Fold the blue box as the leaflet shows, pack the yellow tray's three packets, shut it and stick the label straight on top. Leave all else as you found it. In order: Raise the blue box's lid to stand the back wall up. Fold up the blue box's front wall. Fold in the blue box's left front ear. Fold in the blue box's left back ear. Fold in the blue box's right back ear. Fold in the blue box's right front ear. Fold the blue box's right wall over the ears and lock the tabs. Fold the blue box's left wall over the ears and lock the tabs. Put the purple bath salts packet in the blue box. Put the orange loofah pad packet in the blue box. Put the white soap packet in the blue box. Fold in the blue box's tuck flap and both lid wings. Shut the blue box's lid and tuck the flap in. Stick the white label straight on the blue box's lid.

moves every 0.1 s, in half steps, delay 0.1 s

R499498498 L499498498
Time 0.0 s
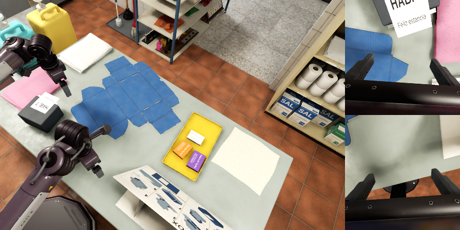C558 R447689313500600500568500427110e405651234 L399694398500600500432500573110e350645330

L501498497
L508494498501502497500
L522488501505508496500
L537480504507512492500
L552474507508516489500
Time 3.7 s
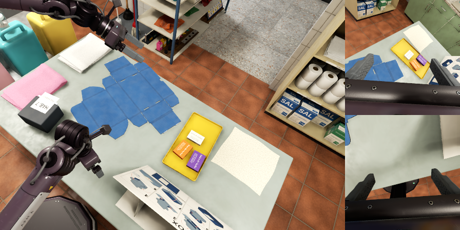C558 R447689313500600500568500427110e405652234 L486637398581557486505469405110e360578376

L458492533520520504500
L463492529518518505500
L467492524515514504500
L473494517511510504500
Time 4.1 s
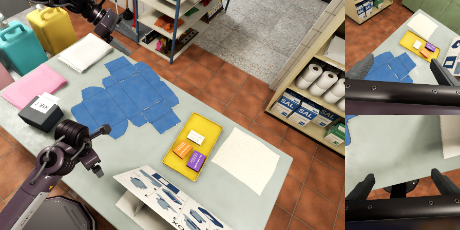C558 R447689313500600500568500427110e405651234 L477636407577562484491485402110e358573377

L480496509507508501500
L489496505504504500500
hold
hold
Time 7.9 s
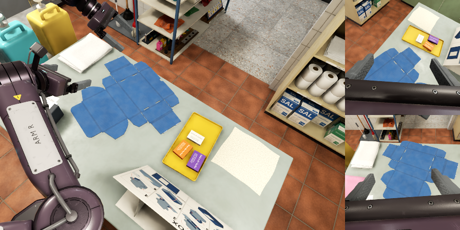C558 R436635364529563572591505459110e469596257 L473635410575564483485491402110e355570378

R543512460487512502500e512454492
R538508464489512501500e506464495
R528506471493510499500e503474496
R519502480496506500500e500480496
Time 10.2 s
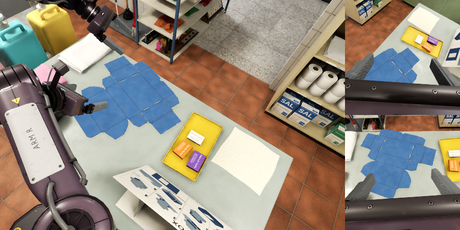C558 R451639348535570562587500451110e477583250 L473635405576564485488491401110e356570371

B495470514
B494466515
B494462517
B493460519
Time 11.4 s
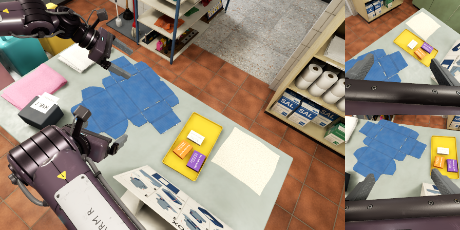C558 R468639318523570567595500468110e511583228 L479635378577564500507491401110e370570325

B490438529
B490436529
B490434530
B489433531
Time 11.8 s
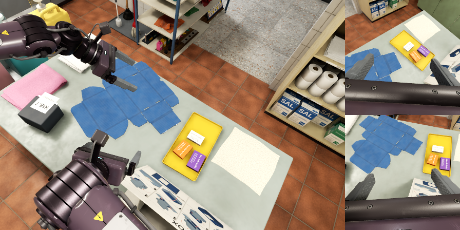C558 R478639305517570569597500477110e529583219 L483635366577564506515491402110e380571303

B489432531
B489431531
B489431532
B489431532
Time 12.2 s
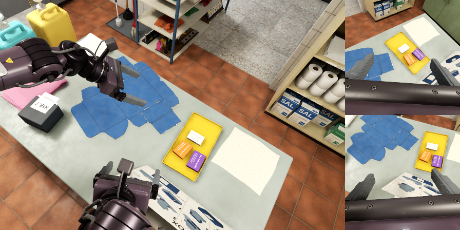C558 R491639291510570570599500487110e549583211 L490635353576564514525491404110e393571280

B490431532
B490431532
B489431532
B489431531
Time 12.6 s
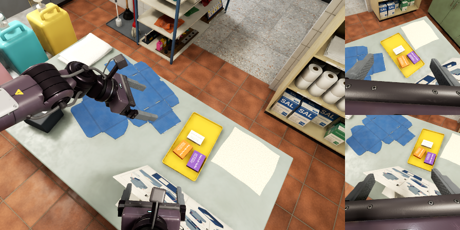C558 R504639279503570571600500497110e570583205 L497635341574564521535491407110e408571259

B489432531
B490434530
B490435530
B490436529
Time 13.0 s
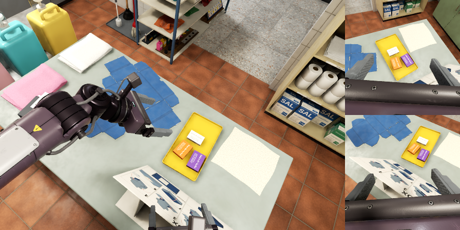C558 R519639269496570571600500506110e592583201 L507634329572564528543491410110e425571239

B490438529
B490440528
B490441527
B491443526
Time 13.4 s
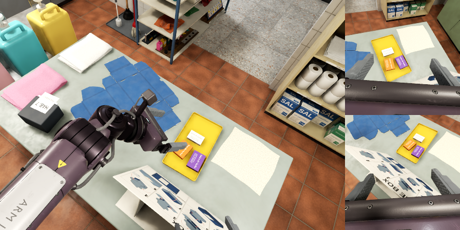C558 R533639261490570570599500515110e612583200 L515635320569564535551491415110e443571222

B492446525
B492449524
B492451522
B492454521
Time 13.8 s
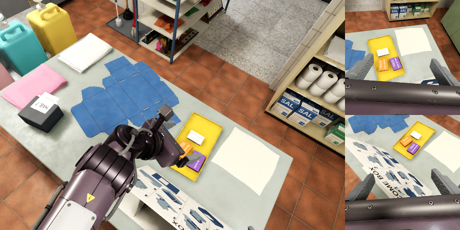C558 R546639255484570569597500522110e629583200 L524635312566564540558491419110e459571209

B492457520
B493460519
B494463517
B495467515
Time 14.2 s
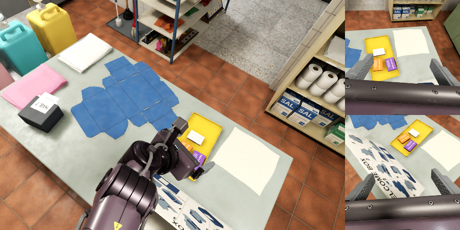C558 R556639250480570568596500528110e643583201 L530635306563564544562491422110e473571199

B495470514
B495474512
B496477510
B497481509
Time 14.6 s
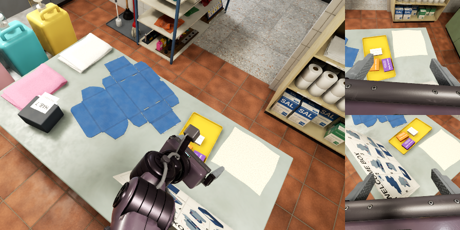C558 R564639248477570567595500532110e653583202 L536635303561564546565491425110e483571193

B497485508
B498489505
B499492503
hold
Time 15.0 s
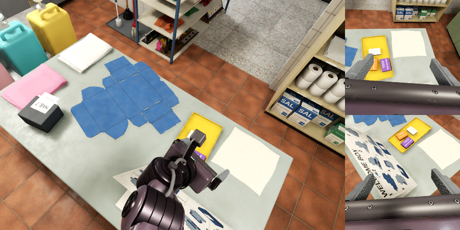C558 R567639247476570567594500534110e658583203 L538635301561564548567491426110e488571190

B500498501
B500497502
B501493505
B503488507
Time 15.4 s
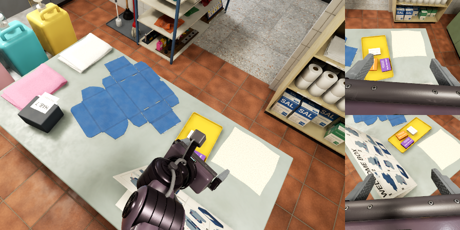C558 R567639247476571567594500535110e659583204 L537635301560564548567491427110e489571190

B504484509
R509498500498500501500 B505481512
B506477514
B507474516
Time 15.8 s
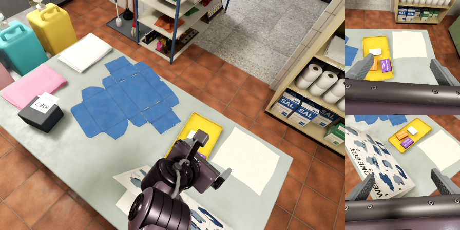C558 R570639249473571565593500538110e663583208 L539635302559564550570491429110e493570189

B507471518
B508467520
B509464521
B511461523
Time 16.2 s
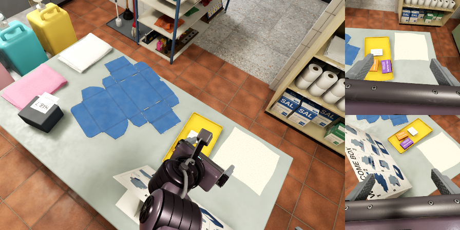C558 R575639252470571564590500543110e670583216 L541635304556564553574491433110e502571188

B511458526
B512455528
B513452529
B514450530
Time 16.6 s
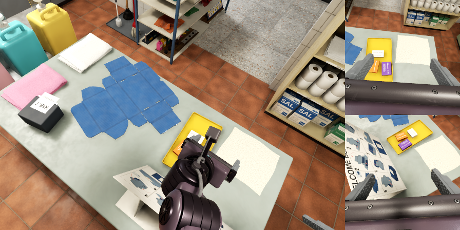C558 R583639258465571561586500550110e680583229 L544635306551564557579491439110e514571188

B514447532
B515445534
B515443535
B516441536
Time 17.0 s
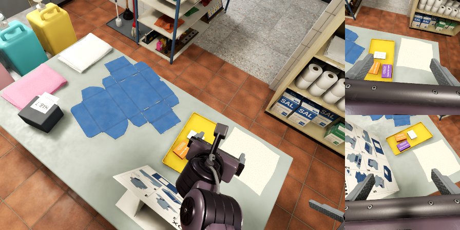C558 R591639266459571557581500559110e690583247 L548635310545564562585491448110e529571190

B517439537
B518438538
B518437539
B518435540
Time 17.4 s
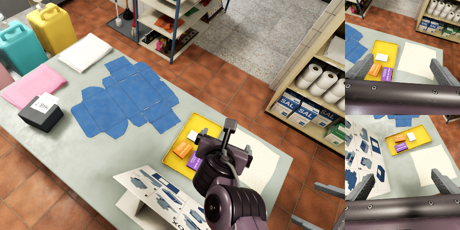C558 R599639276452571552574500568110e700583268 L552635315538564567590491458110e547571193

B518433541
R505498497 B519433541
B519432541
B519432542
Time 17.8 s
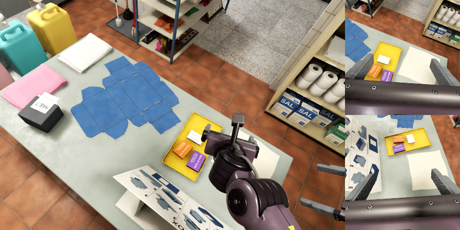C558 R607639288446571545564500577110e707583293 L555635320529564571595491470110e565571199

B519432542
B519432542
B519432542
B519432542
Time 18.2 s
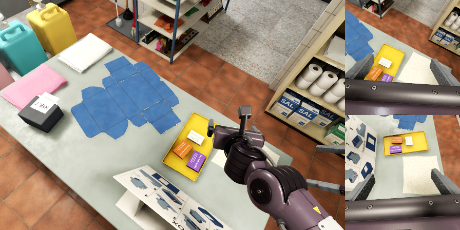C558 R613639301441571538554500584110e712583319 L557635326519564575598491482110e583571207

B519433541
B519434540
B518435540
B517436539
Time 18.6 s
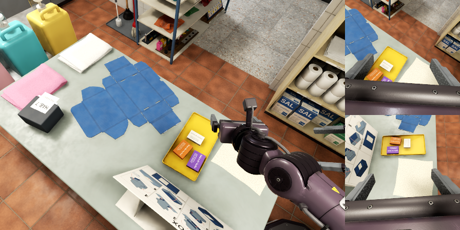C558 R618639315436571530543500590110e714583345 L559635332510564576599491495110e600571217

B517437538
R503498496 B517438537
B517440537
B516443535
